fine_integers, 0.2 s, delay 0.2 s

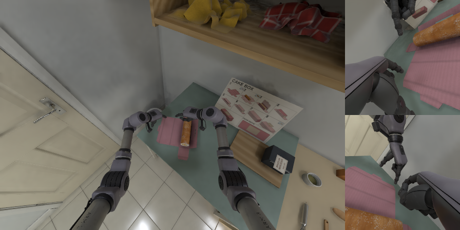R 625 -86 115, 17 15 -97, 46 86 22, 0, tips 32 78 94, 26 110 122, 5 40 64, -11 37 59, -27 36 55. L 649 101 55, 18 0 -98, -64 76 -12, 71, tips 16 12 123, 26 -105 124, 5 -43 74, -11 -40 66, -27 -38 60. Base. Head 0 57. Camera 230 0 786, 54 0 -84, 0 -100 0
62487,-8622,11547,7345,29041,2875,0,3244,7798,9412,2648,11048,12165,500,4040,6398,-1120,3725,5876,-2688,3637,5466,64939,10063,5458,-10264,27838,-982,7119,1559,1197,12297,2588,-10498,12439,500,-4346,7436,-1128,-3983,6593,-2704,-3761,5983,0,0,0,-10,9993

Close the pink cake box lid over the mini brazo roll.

61158,-5286,8375,5582,29378,2776,0,3279,7815,9458,2625,11044,12168,500,3984,6463,-1099,3729,5866,-2693,3572,5511,64869,9956,4695,-10264,27838,-982,6284,1540,579,12469,2488,-9998,12539,500,-4347,7448,-1125,-3987,6540,-2689,-3764,5992,18,2,-2,-19,10006
